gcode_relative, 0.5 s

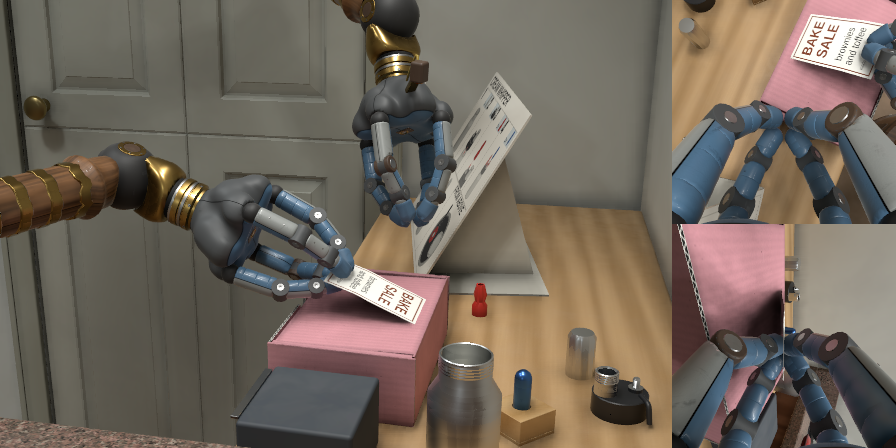R 702 -42 122, 94 -3 -35, 23 -71 66, 2, tips 0 -11 178, 11 0 178, 0 11 178, -11 0 179. L 771 95 160, 22 -52 -82, -42 -81 41, 10, tips 0 15 179, 15 0 179, 0 -15 179, -15 0 179. Base. Camera 934 -1014 494, -22 93 -30, 97 23 0

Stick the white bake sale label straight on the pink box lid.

T1 G91 G1 X-3.7 Y-0.5 Z-6.3 A0.0 B0.0 C0.0 S0.0
T1 M100 (thumb) 0.0 -0.1 -0.9
T2 G91 G1 X11.8 Y-99.7 Z-23.3 A-0.4 B-0.3 C-0.1 S10.2
